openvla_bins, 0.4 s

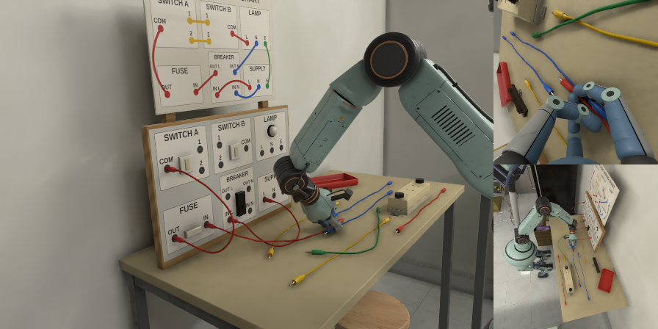R 251 166 1094, 57 56 60, -50 82 -29, 11, tips 0 26 99, 8 0 141, -7 0 142. Base. Camera 425, -6 -98 -21

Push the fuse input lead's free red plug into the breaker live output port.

101 100 112 119 72 122 16 128 128 128 128 128 128 128 128 128 128 128 128
